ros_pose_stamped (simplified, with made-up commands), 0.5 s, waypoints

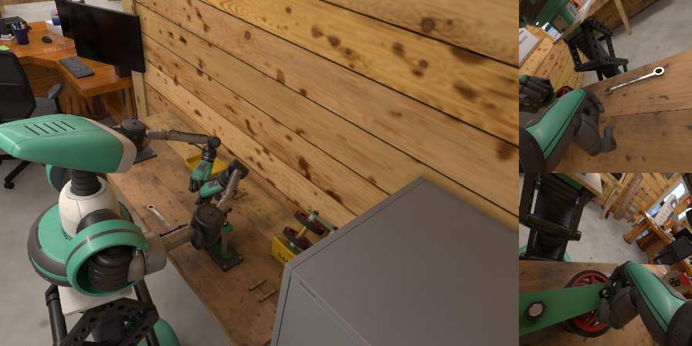R 428 131 175, -1 0 -100, -88 48 1, 11, tips 17 27 106, 18 61 108, 7 43 74, -10 40 66, -21 39 59. L 456 318 122, 0 1 -100, 81 58 0, 17, tips 17 -24 107, 17 -70 108, 7 -43 74, -10 -40 66, -21 -39 60. Base. Camera 6 -877 1218, 42 67 -62, 87 -49 7
right_pose: {position: {x: 0.4278, y: 0.1309, z: 0.1747}, orientation: {x: 0.510, y: -0.860, z: -0.004, w: 0.005}}
right_gripper: {position: 0.0108}
right_thumb: {thumb_x: 0.0172, thumb_y: 0.0266, thumb_z: 0.1064}
right_index: {index_x: 0.0179, index_y: 0.0612, index_z: 0.1078}
right_middle: {middle_x: 0.0065, middle_y: 0.0434, middle_z: 0.0741}
right_ring: {ring_x: -0.0096, ring_y: 0.0401, ring_z: 0.0657}
right_little: {little_x: -0.0209, little_y: 0.0386, little_z: 0.0591}
left_pose: {position: {x: 0.4556, y: 0.3176, z: 0.1223}, orientation: {x: -0.457, y: -0.889, z: -0.003, w: 0.003}}
left_gripper: {position: 0.0172}
left_thumb: {thumb_x: 0.0173, thumb_y: -0.0245, thumb_z: 0.1070}
left_index: {index_x: 0.0169, index_y: -0.0698, index_z: 0.1077}
left_middle: {middle_x: 0.0066, middle_y: -0.0434, middle_z: 0.0738}
left_ring: {ring_x: -0.0098, ring_y: -0.0403, ring_z: 0.0661}
left_little: {little_x: -0.0214, little_y: -0.0390, little_z: 0.0596}
base: {forward: 0.0000, left: 0.0000, turn_left: 0.000}

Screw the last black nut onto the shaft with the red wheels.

right_pose: {position: {x: 0.4291, y: 0.1306, z: 0.1733}, orientation: {x: 0.509, y: -0.861, z: -0.001, w: 0.004}}
right_gripper: {position: 0.0000}
right_thumb: {thumb_x: 0.0193, thumb_y: 0.0481, thumb_z: 0.0963}
right_index: {index_x: 0.0227, index_y: 0.0399, index_z: 0.0948}
right_middle: {middle_x: 0.0065, middle_y: 0.0434, middle_z: 0.0711}
right_ring: {ring_x: -0.0096, ring_y: 0.0401, ring_z: 0.0627}
right_little: {little_x: -0.0209, little_y: 0.0386, little_z: 0.0571}
left_pose: {position: {x: 0.4557, y: 0.3180, z: 0.1219}, orientation: {x: -0.457, y: -0.889, z: -0.003, w: 0.003}}
left_thumb: {thumb_x: 0.0172, thumb_y: -0.0246, thumb_z: 0.1070}
left_index: {index_x: 0.0168, index_y: -0.0695, index_z: 0.1072}
left_middle: {middle_x: 0.0066, middle_y: -0.0442, middle_z: 0.0731}
left_ring: {ring_x: -0.0099, ring_y: -0.0409, ring_z: 0.0655}
left_little: {little_x: -0.0213, little_y: -0.0390, little_z: 0.0590}
base: {forward: 0.0000, left: 0.0001, turn_left: 0.000}
